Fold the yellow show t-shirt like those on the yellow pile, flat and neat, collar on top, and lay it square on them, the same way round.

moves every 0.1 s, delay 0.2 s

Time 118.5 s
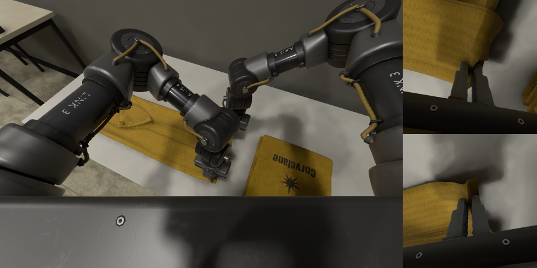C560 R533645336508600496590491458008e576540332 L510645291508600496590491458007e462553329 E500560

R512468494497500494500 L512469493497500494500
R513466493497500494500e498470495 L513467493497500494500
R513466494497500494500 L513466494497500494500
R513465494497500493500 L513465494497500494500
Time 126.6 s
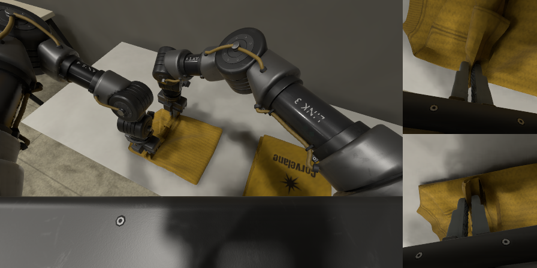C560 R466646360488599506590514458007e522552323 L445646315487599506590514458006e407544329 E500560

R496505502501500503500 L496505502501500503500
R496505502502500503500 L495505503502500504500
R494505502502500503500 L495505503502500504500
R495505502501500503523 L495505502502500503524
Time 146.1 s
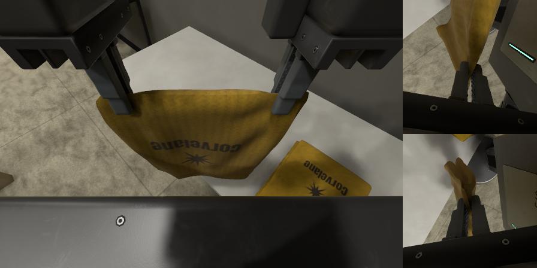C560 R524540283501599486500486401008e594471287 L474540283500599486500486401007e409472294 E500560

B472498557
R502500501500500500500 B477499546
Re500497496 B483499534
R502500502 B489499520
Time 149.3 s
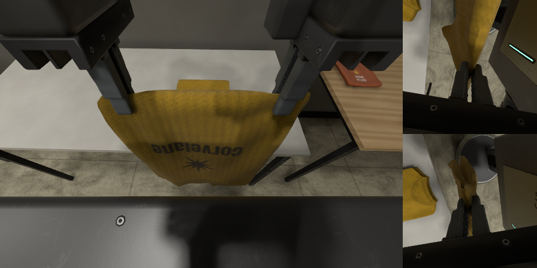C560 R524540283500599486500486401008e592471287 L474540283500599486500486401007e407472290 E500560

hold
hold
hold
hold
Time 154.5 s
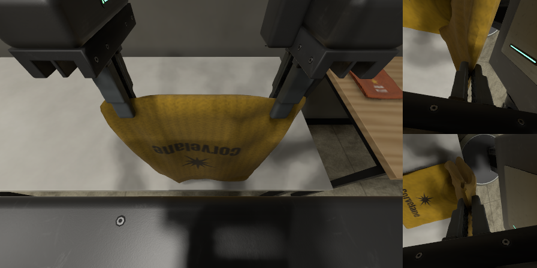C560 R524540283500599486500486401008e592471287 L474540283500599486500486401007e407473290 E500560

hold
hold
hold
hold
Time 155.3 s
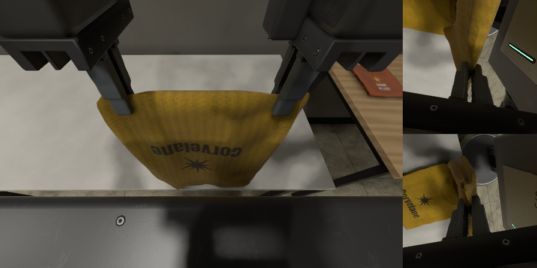C560 R524540283500599486500486401008e592471287 L474540283500599486500486401007e407472290 E500560

hold
hold
hold
hold
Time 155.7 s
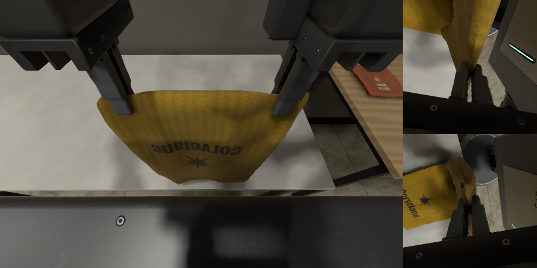C560 R524540283500599486500486401008e592471287 L474540283500599486500486401007e407472290 E500560

hold
hold
hold
hold
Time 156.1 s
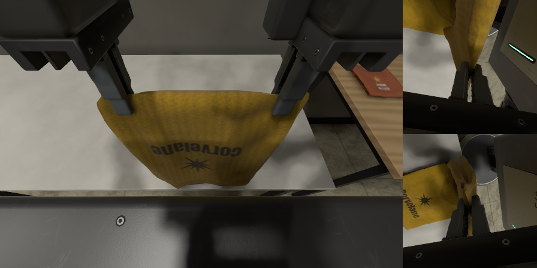C560 R524540283500599486500486401008e592471287 L474540283500599486500486401007e407472290 E500560

hold
hold
hold
hold
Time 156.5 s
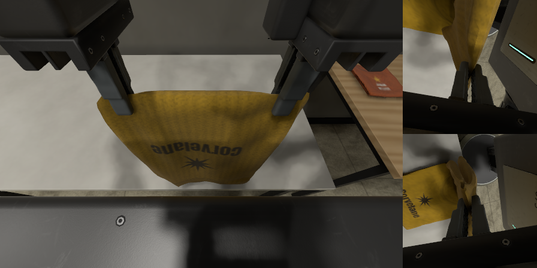C560 R524540283500599486500486401008e592471287 L474540283500599486500486401007e407472290 E500560

R500502501 L499502500
R499504502 L498505501
R499508504499500500500 L498508504499500500500
R498510506 L498510506
R498512508499500500500 L498512507499500500500
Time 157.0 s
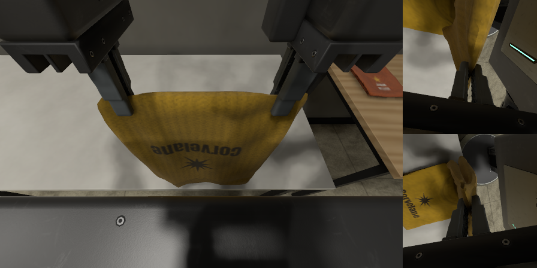C560 R524542284500599486500486401008e592472289 L474542284500599486500486401007e406473291 E500560

R499513509 L498513508
R499514510499500500500 L498514510499500500500
R500515511 L499515512
R500515515 L500516514499500500500
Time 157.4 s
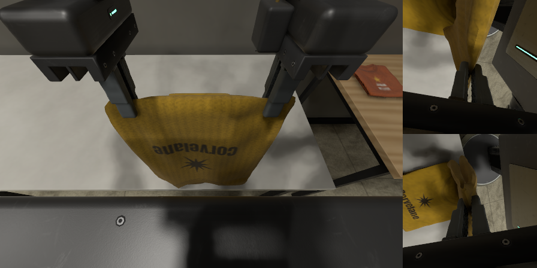C560 R523547287500599484500484401008e591475293 L473547287500599484500484401007e406476295 E500560

R501517518499500500500 L500517517
R500517520 L500517520499500500500
R500518521 L500518522
R500518523 L500519523
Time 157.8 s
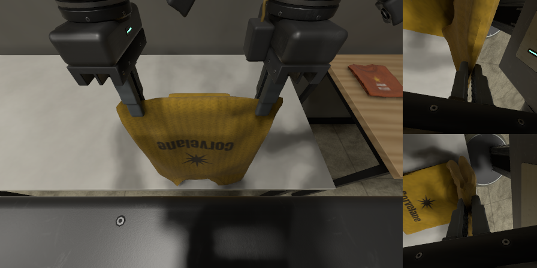C560 R524553293500598483500483402008e589478298 L473553293500599483500483401007e407480300 E500560

R500519524499500500500e494509512 L500519524500500500500
R500520524 L500519524499500500500
R500520524 L500520524e505510511
R500520523500501500500 L499520524
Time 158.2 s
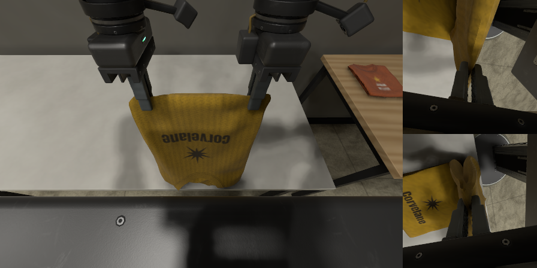C560 R523560302500598481501481402008e587482303 L473560302500598482501482402007e409485305 E500560

R500520523499501500500 L500520523499501500500
R500520522 L500520522
R500520522499500500500 L500521522499500500500
R500520522499500500500 L500520522499500500500
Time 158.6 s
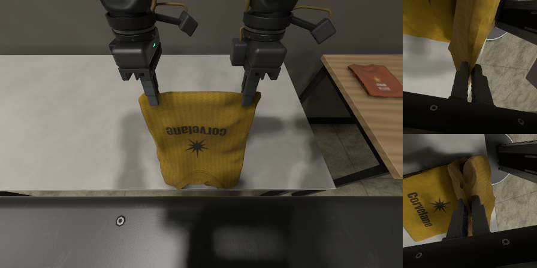C560 R523568312500598480500480402008e584488309 L473568312500598480500480402007e412490310 E500560

R500521522499500500500 L500520522499500500500
R500521523499500500500 L500521522499500500500
R500521523499500500500 L500522523499500500500
R500522523499501500500e490512510 L500522523499500500500
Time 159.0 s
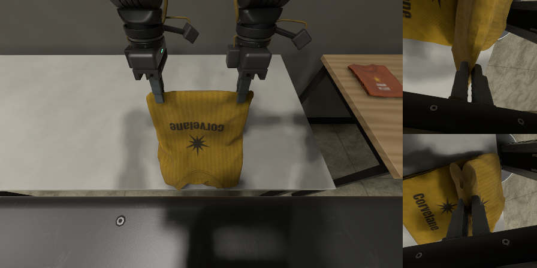C560 R523577320500598478500478402008e581493314 L473577320500598478500478402007e415495315 E500560

R500522523499501500500 L500521523499500500500
R500520521499500500500 L500520521499500499500
R500518519499500500500 L500518519
R500514515 L499515515499500500500
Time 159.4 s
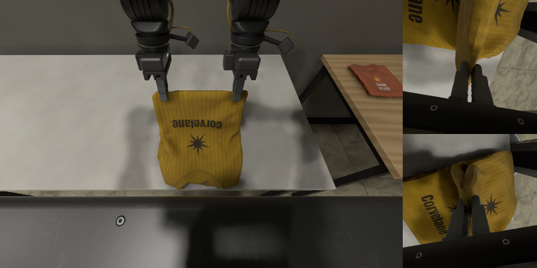C560 R523585330500597476500476403008e577499318 L473585330500597476501476403007e418501320 E500560

R500511510 L500510510
R500505505500500500500 L500505505
hold
hold
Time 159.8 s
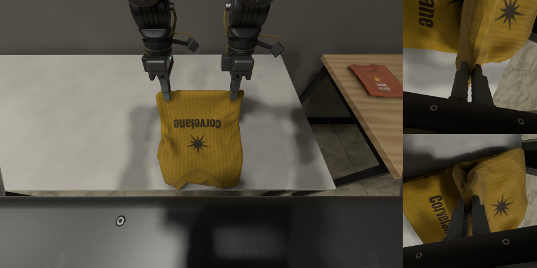C560 R523591335500597475500475403008e575502321 L473591335500597475501475403007e421505322 E500560

hold
R500500500 L500500500
hold
hold
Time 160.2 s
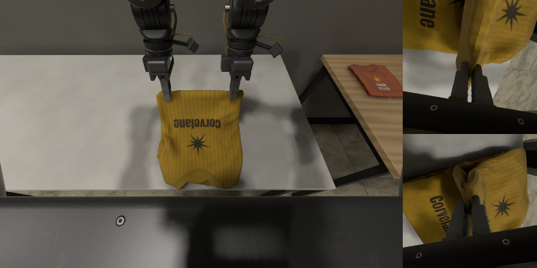C560 R523591335500597475500475403008e575502321 L473591335500597475501475403007e420505322 E500560

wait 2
R500503504 L500503504
R500508508499500500500 L500508508
R500513514 L500513514499501500500
R500517518499500500500 L500517518
R500518520499501500500 L500518519498500500500
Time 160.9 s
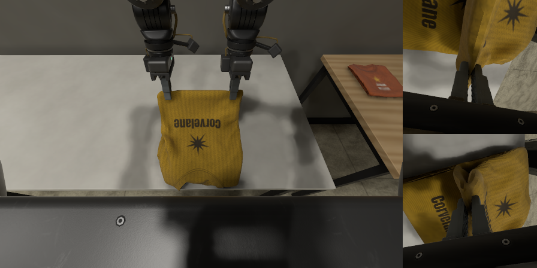C560 R523593338500597474501474403008e573504322 L473593337500597475501475403007e422507323 E500560

R500518519 L500518519
R500516518499500500500 L500516518499500500500
R500516517 L500516517
R500515516499500500500 L499515517499500500500
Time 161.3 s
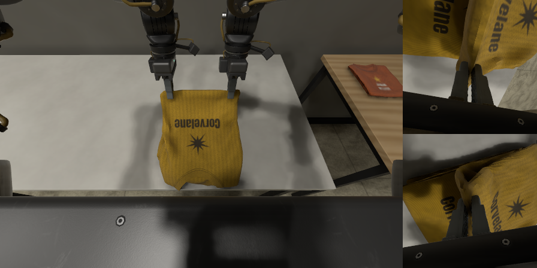C560 R523601346500596473500473404008e568510325 L473601346500596472500472404007e428512326 E500560

R500515516 L500515516
R500514515499500500500 L500514515499500500500
R500514515 L500514514
R499513514499500500500 L500513514499500500500
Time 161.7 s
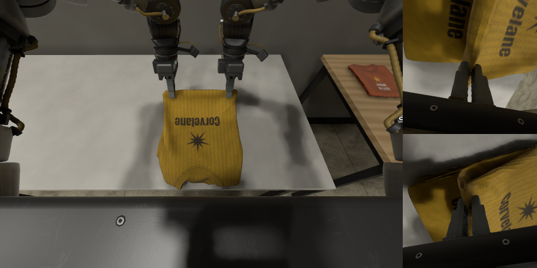C560 R523606352500596471500471404008e563515327 L473606352500596471500471404007e433517328 E500560

R500513514 L500512514
R500512513 L500512513
R500511513499500500500 L500512513499501500500
R500511512 L500511512
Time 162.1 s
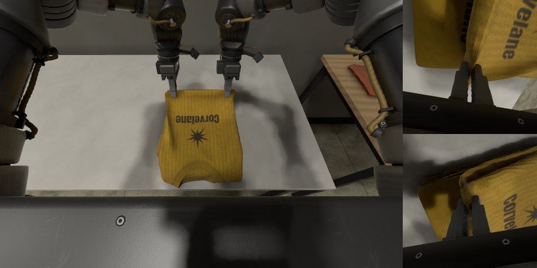C560 R523612358500595470501470405008e558521329 L473612358500595470501470405007e439522329 E500560

R500510512499501499500 L500510512499500500500
R500510510 L499509510
R500508508499500500500 L500509508499500500500
R500506506 L500506507
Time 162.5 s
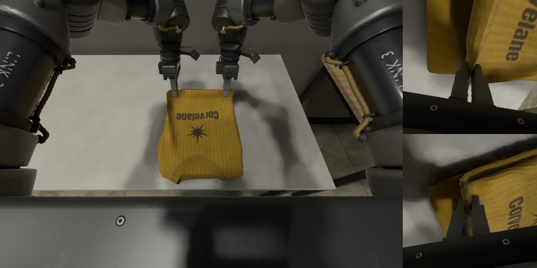C560 R523616362500595468500468405008e551526330 L473616362500595468500468405007e445527330 E500560

R500504504 L501504505
hold
R500500501
hold
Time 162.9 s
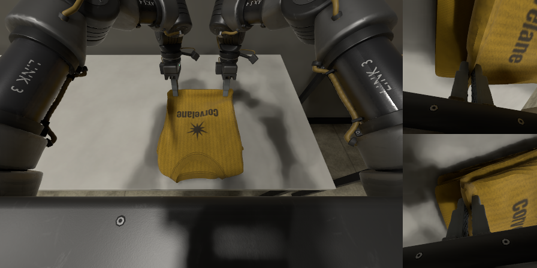C560 R523618364500595468501468405008e548528330 L473618364500595467500467405007e448529330 E500560

hold
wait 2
R500500502 L499500502
R500501503 L499500504
R500501506501500500500 L500501506501500500500
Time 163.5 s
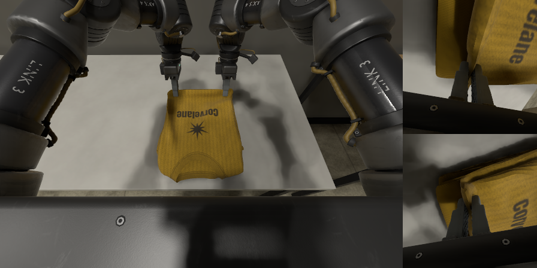C560 R523618365500595468500468405008e548528330 L473618365500595468500468405007e448529330 E500560

R500501507 L501502507502500500500
R500501508502500500500 L500502508502500500500
R500502508502500500500 L500501508502500500500
R501502509502500500500 L500501509502500500500
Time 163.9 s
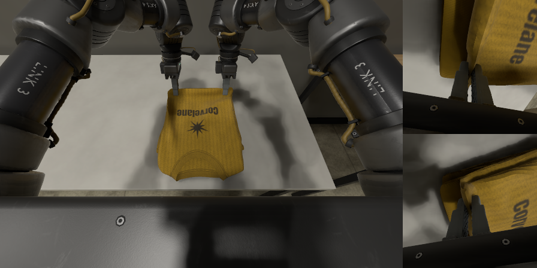C560 R523618367500595469500469405008e546530330 L473619367500595469501469405007e450530330 E500560

R501502508502500500500 L501501509502501500500
R501502508 L500502508502501500500
R500501508502501500500 L500502508502500500500
R499501508502500500500 L500502508502500500500
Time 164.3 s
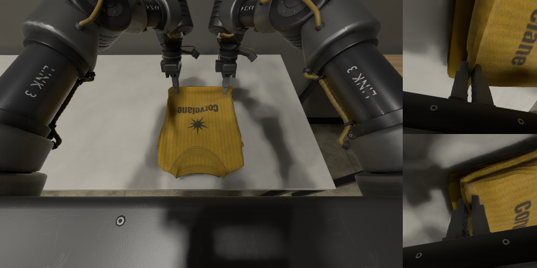C560 R523619370500596471501471404008e545531330 L473619370500596471500471404007e452532330 E500560

R500501507502500500500 L500501507
R500502505 L500501505501500500500
R501501504 L500501504501500500500
R500501503501500499500
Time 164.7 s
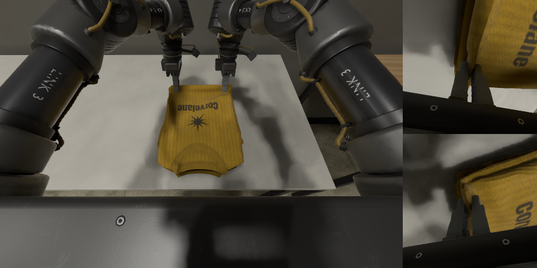C560 R523620373500596473501473404008e544533330 L473620373500596473500473404007e454534330 E500560

hold
R500500500
hold
hold
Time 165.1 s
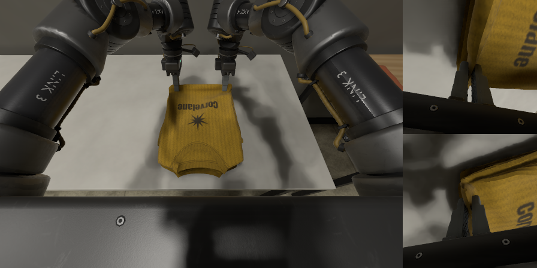C560 R523620374501597474500474403008e543533330 L473620374500596474500474404007e454534330 E500560

hold
R500500501500500500520 L500500501501500500521
hold
hold
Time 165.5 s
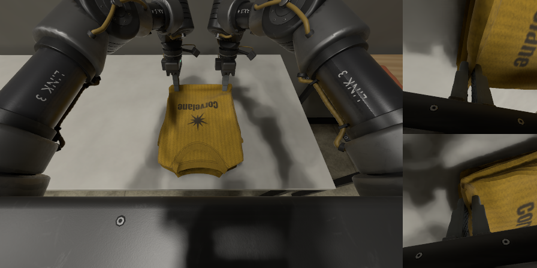C560 R523620374500597474500474403013e543533330 L473620374500597474500474403007e454534330 E500560

hold
R500500499
hold
R500500501 L500500501
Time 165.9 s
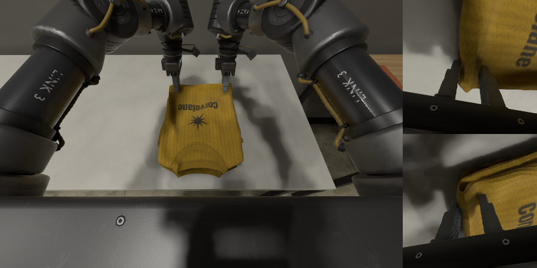C560 R523620374500597474500474403028e543533330 L473620374500597474500474403028e454533330 E500560

R500500503502500500500 L500500502501500500500
R500499505503500500503 L500500504503500500503
R500498507505500501500 L500498507505500500500
R499497508505500501500 L500497508506500500500
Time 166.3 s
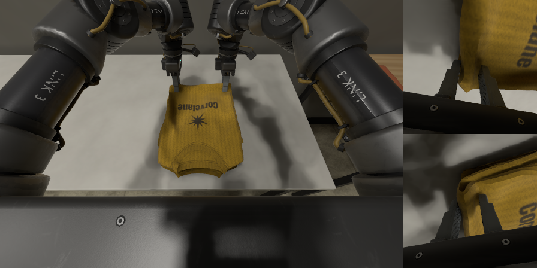C560 R524620375501597476500476403028e543533330 L473620375500597476500476403028e453533330 E500560

R500496508506500500500e506498501 L500496508506500500500
R500496507506500500500e506500501 L500496507505500500500
R500495507506500500500 L499495508505500500500e493498501
R501493507506500500500 L500493507506500500500e491497501
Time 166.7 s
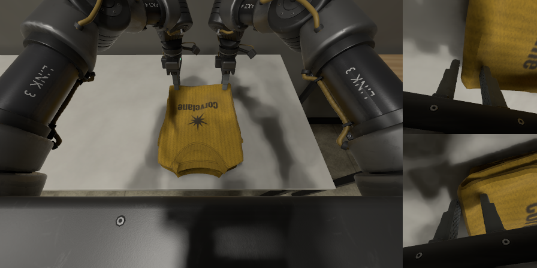C560 R523619378500599484501484401031e546532330 L473619378500599484500484401031e451531330 E500560

R500489507506500500500 L500489508507500500500e487495501
R500485507507500500500 L500485506507500500500e487490500
R499482505507500500500 L500482505506500500500e488485498
R500480503505500500500 L500480503505500500500
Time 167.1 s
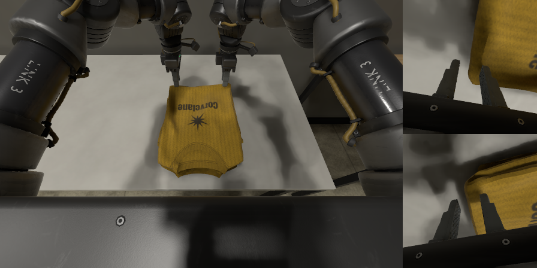C560 R523615381500600492500492400031e550528330 L473615381500600492500492400031e446529330 E500560

R502479500503500500500 L499479501503500500500
R503479498 L497478498
R505478497501500500500 L495478497501500500500
R506476496 L494477495501500500500
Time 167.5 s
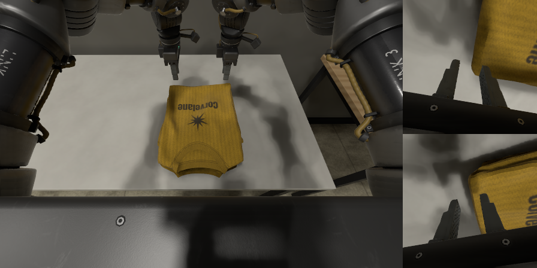C560 R524607382500600498501498400031e554521329 L472606382500600497500497400031e443522329 E500560

R508474494501500500500 L492475494501500500500
R509474492 L491474492501500500500
R509476491501500500500 L491475491501500500500
R508479492 L492479492
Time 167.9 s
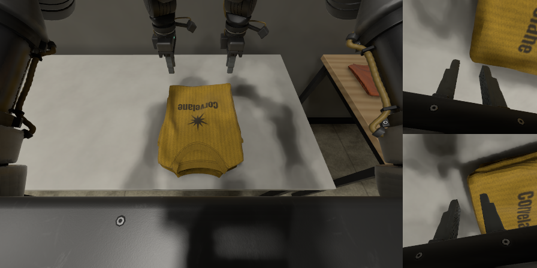C560 R527597380500600499501499400031e559514327 L470597379500600499500499400031e438514327 E500560

R506483493 L494483493
R504489496500500500500 L496489496500500500500
R502495498 L498495498
hold
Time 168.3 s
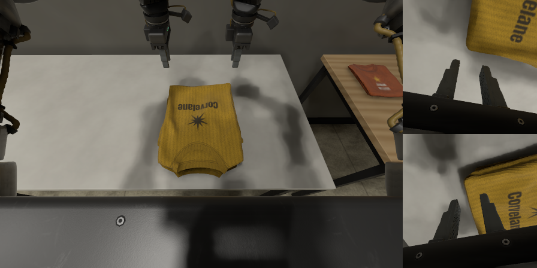C560 R530589377500600500500500400031e563509325 L467590377500600500500500400031e433509325 E500560

hold
hold
R496508500499500500506 L504508500499500500506
R491517501497500500511 L508518500497500500511
R485529502495500500500 L512529501495500500500
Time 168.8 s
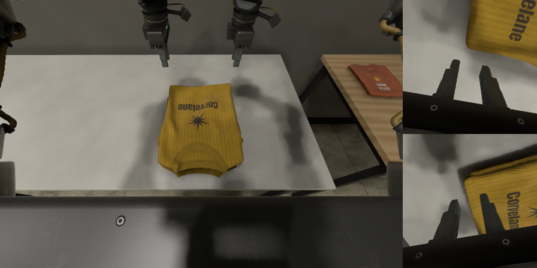C560 R529590377500600500500500400031e563509325 L467590377500600500500500400031e433509325 E500560

R482536503494500500505 L514536502494500500511
R482538502494500500500 L514537501494500500500
R485535501494500500505 L512535500494500500505
R490530499494500500500 L509530499494500500500
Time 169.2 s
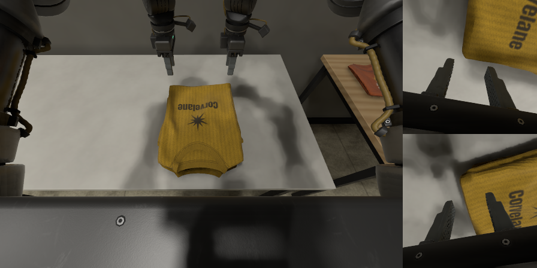C560 R523603377500600492500492400047e553520328 L472603377500600492500492400047e442519328 E500560

R493528499495500500500 L506528498494500500500
R497525500497500500500 L503525499
R499523500 L501524499
R500521500 L500522500
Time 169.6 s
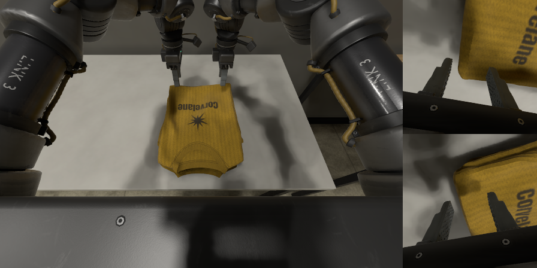C560 R520614377500599485500485401052e544531329 L475614377500599484500484401052e450530330 E500560

R500519500 L500519500
R500516500 L500516500
R500513500 L500512500
R500509500 L500509500
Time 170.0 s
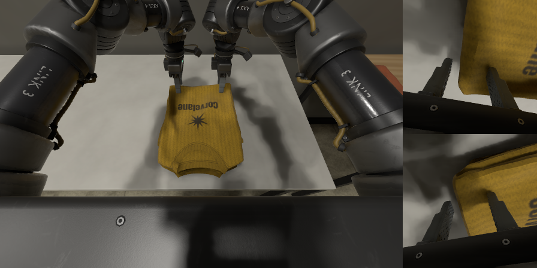C560 R520622377500599484501484401052e543537330 L475622377500599484500484401052e450535331 E500560

R500507500 L500507500
hold
hold
R500504499500500500497 L500505500500500500496
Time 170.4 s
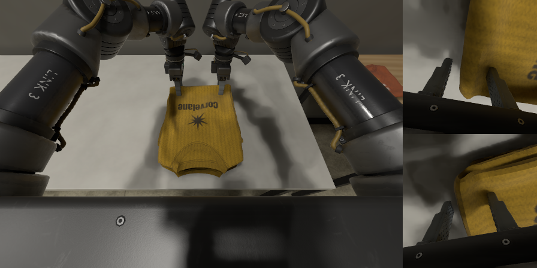C560 R520624378500599485500485401052e543538331 L475624377500599484501484401052e451536332 E500560

R500503498499500500493 L500503499500500500492
R500503498 L500503498
R500503500500500500496 L500503499500501500496
R500503499500500500500
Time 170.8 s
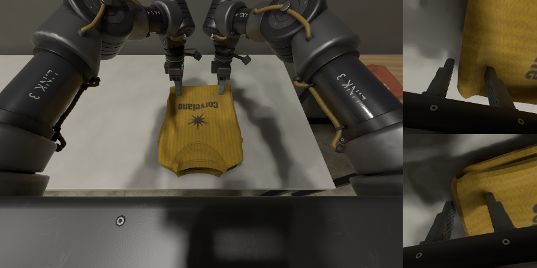C560 R520624377500599483500483401045e543538331 L475624376500599483501483401044e450536332 E500560

R500503499499500500495 L501504499499500500495
R500503499
R500504499500500500495 L500504499500500500496
R500503499500500500500 L500503499500500500500
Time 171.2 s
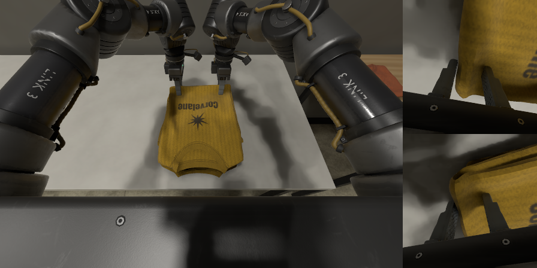C560 R520624376500598482500482402037e543538331 L475624375500598482500482402036e450536332 E500560

R500503499499500500496 L500503499500500500495
R500503499 L500504499499500500500
R500503499499500500495 L500504499499500500496
R500503499 L500503499
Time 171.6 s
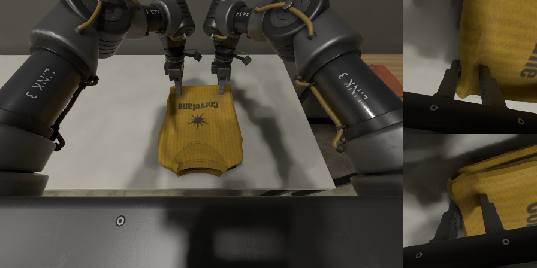C560 R520624375500598481500481402030e543537331 L475624374500598481500481402029e450535331 E500560

R500503499499500500495 L500503499500500500495
R500503498 L500503498
R500503498500500499495 L500504498499500500495
R500503498500500500500 L500504498
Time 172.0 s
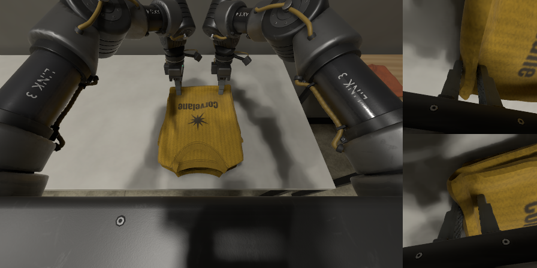C560 R520623374500598480500480402022e543537331 L475624374500598481500481402022e449535331 E500560

R500503499499500500491 L500504498499500500490
R500503498499500500491 L500503498499500500490
R500504498499500500493 L499504499500500500494
R500504499500500500493 L500504500500500500494
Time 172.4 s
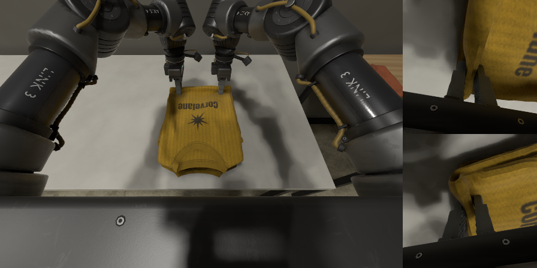C560 R520623374500598479500479402013e544537331 L475623373500598479500479402011e449535332 E500560

R500504500500500500494
R500504500500500500495
R500504500499500500495
hold
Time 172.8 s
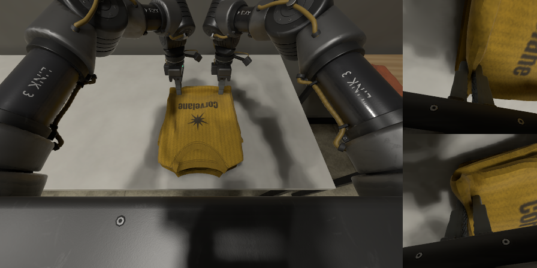C560 R520623373500598480500480402010e545536331 L475623372500598480500480402008e449535332 E500560

hold
hold
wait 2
R500504502500500500512 L500504502500500500514
R500504504500500500524 L500504504500500500526
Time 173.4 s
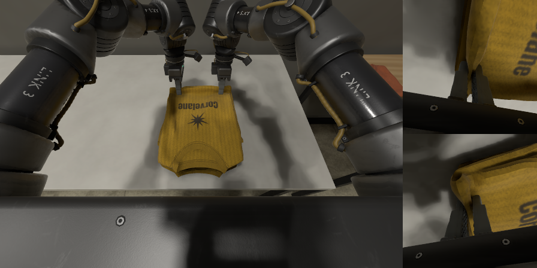C560 R520623373500598479500479402011e544537331 L475623372500598480500480402008e449535331 E500560

R500504506501500500500 L500504506501500500500
R500504507502500500530 L500503507501500500522
R500502507503500500500 L500502506502500500500
R499501506503499500512 L500501506503500500510
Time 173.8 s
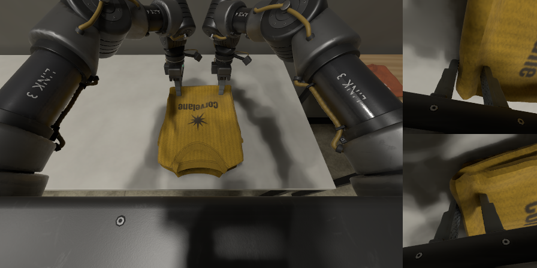C560 R520624375500598480500480402044e543538330 L475624374500598480500480402046e451535331 E500560

R499500506503499500500 L500500507503500500500
R500500506503500499506 L500500507503500500506
R501495506504501500500 L500495506504500500500
R500489505506500500508 L500489504507500500508
